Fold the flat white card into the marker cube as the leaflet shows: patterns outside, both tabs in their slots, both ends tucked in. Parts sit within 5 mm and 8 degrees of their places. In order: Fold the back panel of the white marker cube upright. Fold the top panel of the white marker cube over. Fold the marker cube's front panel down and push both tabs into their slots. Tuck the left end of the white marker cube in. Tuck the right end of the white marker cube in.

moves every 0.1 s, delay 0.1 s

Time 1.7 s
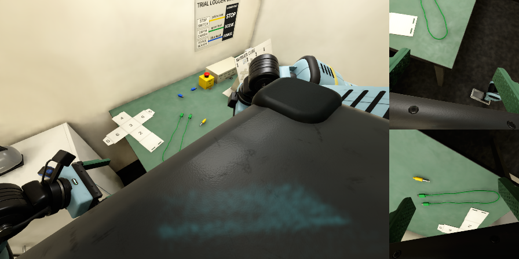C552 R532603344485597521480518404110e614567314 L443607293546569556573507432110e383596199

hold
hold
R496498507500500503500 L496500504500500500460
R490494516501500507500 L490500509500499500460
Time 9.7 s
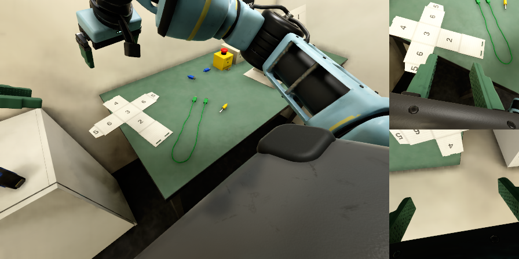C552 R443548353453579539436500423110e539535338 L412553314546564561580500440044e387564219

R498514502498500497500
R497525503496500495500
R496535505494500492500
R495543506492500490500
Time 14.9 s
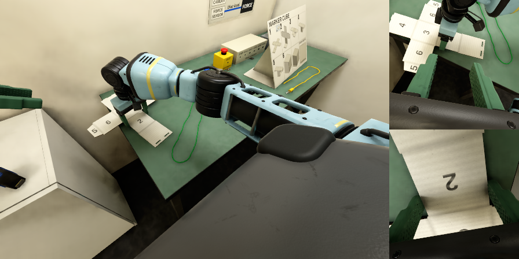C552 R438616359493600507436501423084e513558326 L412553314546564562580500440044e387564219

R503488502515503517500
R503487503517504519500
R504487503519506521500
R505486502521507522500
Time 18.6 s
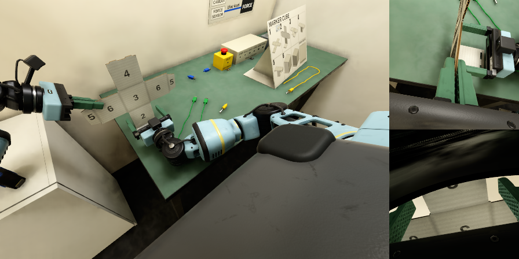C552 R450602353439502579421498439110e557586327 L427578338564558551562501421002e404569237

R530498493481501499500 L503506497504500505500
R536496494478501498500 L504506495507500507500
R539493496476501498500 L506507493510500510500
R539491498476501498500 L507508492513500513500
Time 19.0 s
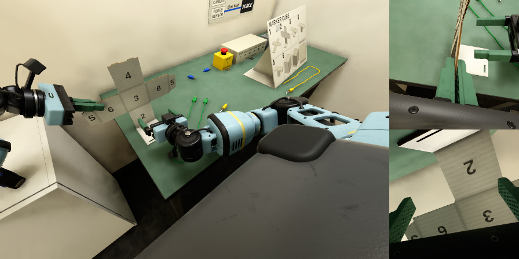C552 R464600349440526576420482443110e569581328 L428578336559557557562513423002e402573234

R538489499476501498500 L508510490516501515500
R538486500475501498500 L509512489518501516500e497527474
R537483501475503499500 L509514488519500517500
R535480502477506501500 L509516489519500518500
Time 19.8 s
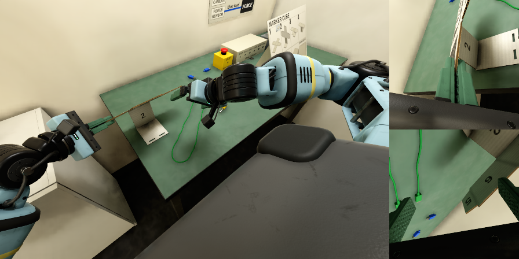C552 R494584349446568550417448481110e600555326 L435585328536534587540579453002e400594211

R493467501481515506500e484490511 L505519493516500516500
R477474496483515505500 L504518495514500515500
R466483492485517505500 L502516497511500512500
R462491489488520505500 L501512498506500508500
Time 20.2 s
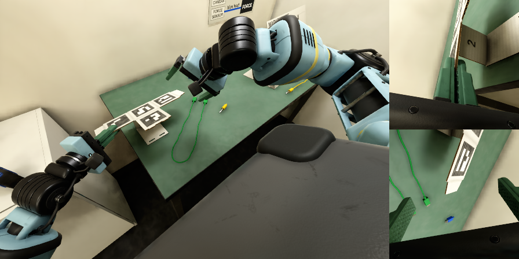C552 R489571349450575542421440514110e593551331 L437591325530516594520595478002e404602202

R462499486490522504500 L501509498502500505500
R463504485490522504500
R466506485491521504500
R470508485492519504500
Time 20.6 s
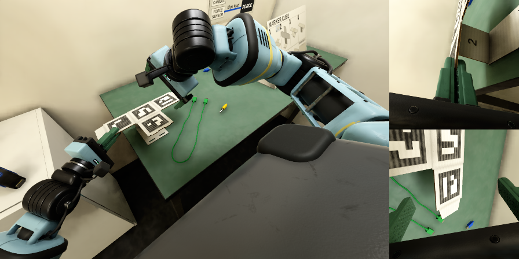C552 R473571343459580544436440548110e567555338 L437593325529511595515598484002e405604199

R477508488494515503500
R485505492496510502500 L500505500
R493503496498505501500
hold
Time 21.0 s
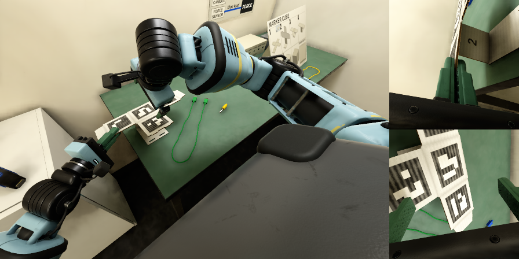C552 R464573338465582546449442564110e551558338 L437593325529511595515598484002e405604199

R500501500
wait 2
R496505496e497499500 L501505498
R493511493499500500500 L502505497
R494519496498500499500 L502505497
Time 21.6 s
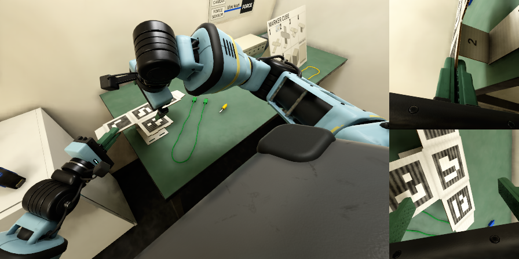C552 R463574337465582546450443564110e549558338 L437593325529511595515598484002e405604199

R496526502497500498500 L502505498
R495530506496500497500 L501505499
R492530509495500496500
R490526512496500496500
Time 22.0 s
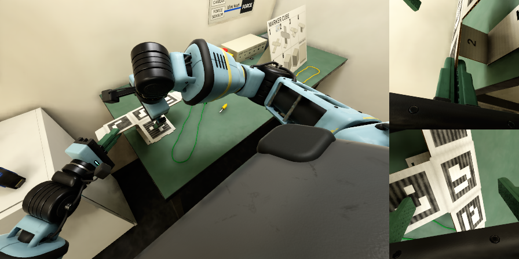C552 R461584337468585542448447567110e548562337 L438593324528511595515598484002e406605198

R490520513496500497500
R491515512496500497500
R492513510495500496500
R493513509491500493500
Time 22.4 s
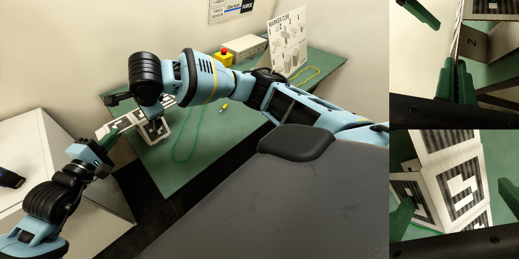C552 R457593342473589536445455571110e545565336 L438593324528511595515598484002e406605198

R495515507488500490500
R497519504486500489500
R499522501485500488488
R501522500486500489500
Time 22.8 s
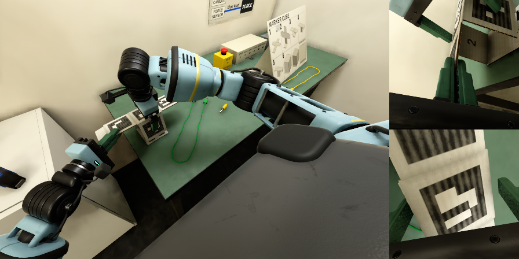C552 R455600345485597519440476577110e538565334 L438593324528511595515598484002e406605198

R502520498489500491500
R503516496493500494500 L501505498
R503512496496500497500 L503505497
R504508495498500499500 L504505495
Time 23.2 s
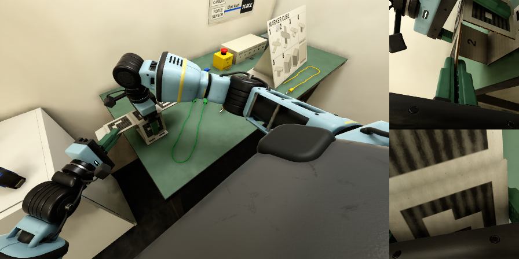C552 R456608344499600502438498579098e532566332 L438593323528511595515598484002e406605198

R504507495 L504505495
R503510497 L501509496502500504500
R502514498 L500512498507499508500
R501514499 L499512500506499508500
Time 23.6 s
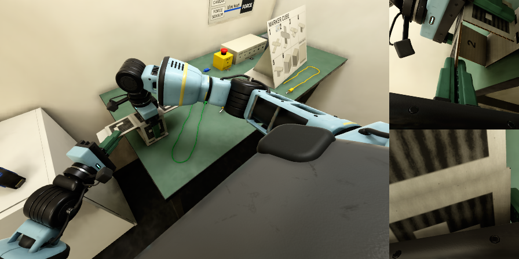C552 R457612343499600500438499579098e533568332 L440593322529509595513598487002e406606196

R501513500500500499504 L499510500503499506500
R500510501
R499506502 L499506501498500500500
R498505503 L498506502
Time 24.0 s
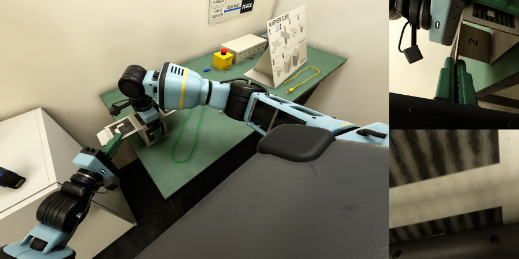C551 R457615342500600500438500579102e532570331 L440596322528502596504600497002e407606195

R497505504 L498505502
R497505504 L498505502
R497505504 L497505502
R496505505 L497505503497500500500
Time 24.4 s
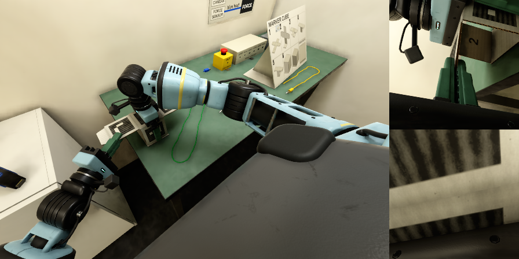C551 R456615343501600499438501579103e531570331 L439596322528501596504600498002e406606196

R496505505 L497505503
R496505505 L497505503
R496505505 L497505503
R496506505 L497505503
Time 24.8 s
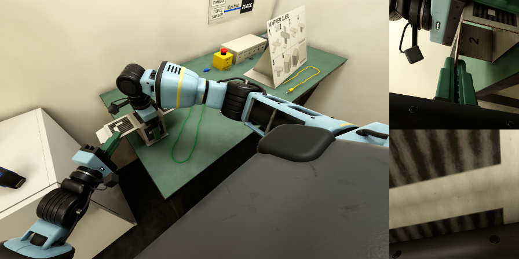C551 R455616344501600499438501579103e530569331 L438596324528501596504600498002e406605197

R497507505 L497505503
hold
hold
hold
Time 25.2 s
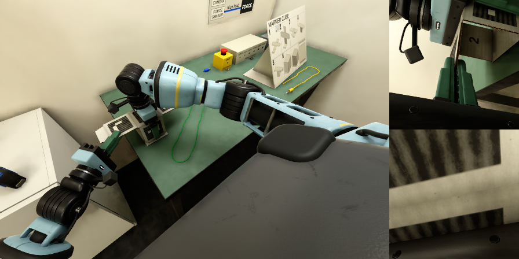C551 R454616345500600499438501579103e529569331 L437596325528501596504600498002e405604198

R500505501 L500503500
R501504500501500500492 L501501498497500500538
R502503500
R501503500501501500492 L501500499498500499500
R500504501501501500492
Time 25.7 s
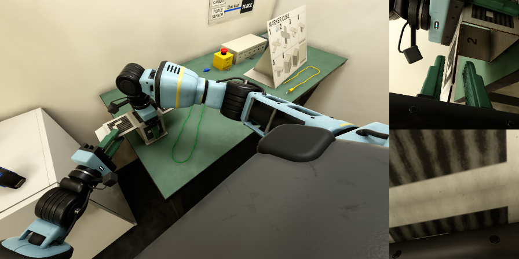C551 R455616345500600499438501579096e530569331 L438596324528503596504600496032e406605197

hold
R500504501501500501492
L499500500500500500520
L497500494
L495499487
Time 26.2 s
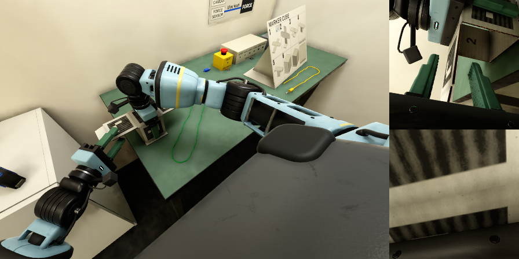C552 R455616345500600499438501579094e530569331 L438596324528503596504600495043e406605197

L493498479
L491498473
R500502500500502501500e503498502 L491498476
R500500500498504502500 L494498483
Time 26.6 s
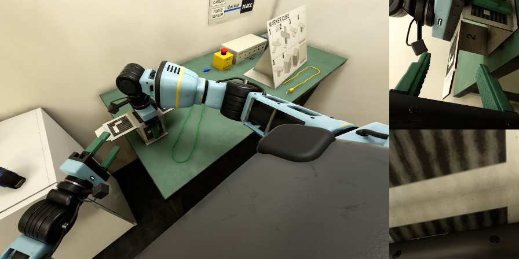C552 R455616345500600499438501579094e530569331 L435595315528504596504600495060e403604188

R498496500496508505500 L498497490499501502500
R497491499493512507500 L501494494498503505500
R496486496490516509492 L505489493497505510500
R496482495488519510500 L508485490495506514500
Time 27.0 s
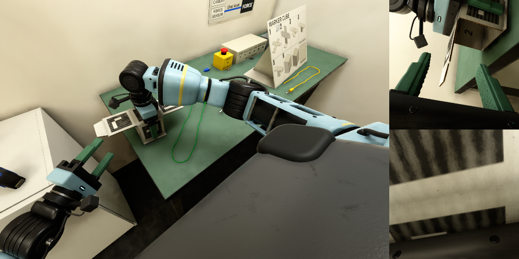C552 R454614344494600493448503585093e532569331 L434593309530506595501600494060e399601183

R495481493487521511500 L508483489494507516500
R495481492487521511500 L508482489495508516500
R495482490487521511500 L508481490495508516500
R494482489487521511500 L508481491494507516500
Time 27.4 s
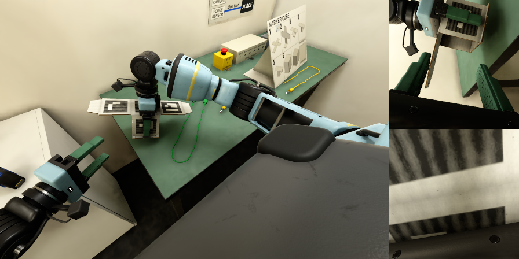C552 R452606341474595480474513596092e539572332 L437586305536520591477597488060e389590185

R494483488487521511500 L508481492494507516500
R494484487487520511500 L507481493494507516500
R494486487487520512500 L507481495494508516500
R493486486487520512500e520515495 L507481497494508516500
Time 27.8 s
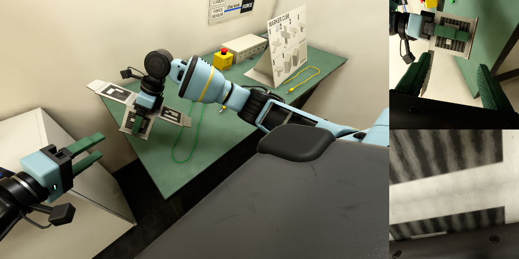C552 R450598336452584474502530595092e546578331 L440578301538537585453587483060e382576190

R494487485487521511500 L507480500494507516500
R494488485487521511500 L507480503494507516500
R495490487488518510500 L505483505495507514500
R496492489490515509500 L504486507496506512500
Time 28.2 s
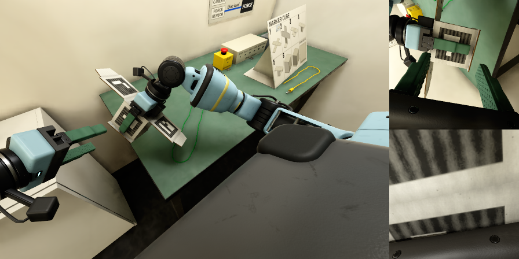C552 R447592330431569478523549584092e554585328 L443569301536553577432571483060e379563200

R497494492493511506500 L502491506497504509500
R498496495496507503500 L501495504498502505500
R499499497498503502500 L500498502499501502500
hold
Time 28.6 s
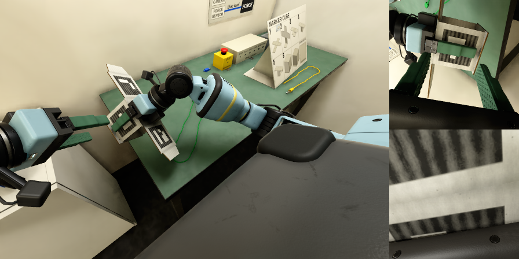C552 R446589326422560484532561573092e558589324 L444565303533561572422561485060e379556207

R500500500500500500500
hold
L499499501500500500492
L498496504
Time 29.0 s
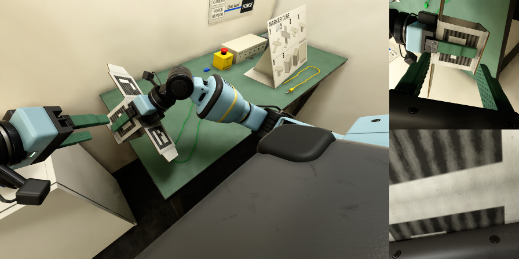C552 R446589326421559484532562572092e558590324 L444564303533561572421560485060e380555208

L496492509500500500492
L492484517
L487477526499500500492
L485472535
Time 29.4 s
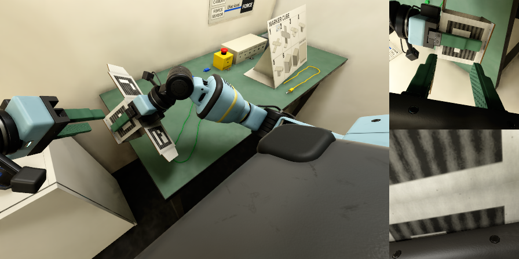C552 R446589326421560484532562572092e558590324 L442561307533561572421560485045e380553210

L484471541500499500495
L486475546500499500500
L489481549
L497495550500500501500
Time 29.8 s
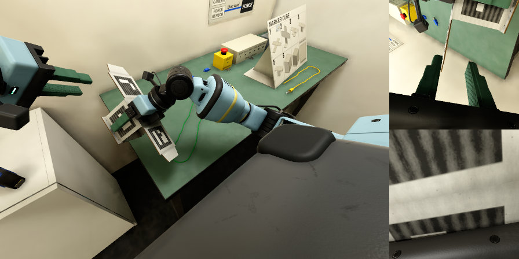C552 R446589326421560484532561572092e558590324 L436549324533562571422560484032e386546223

L504509549
L509518540500499500500
L510521529500499500500
L508519520
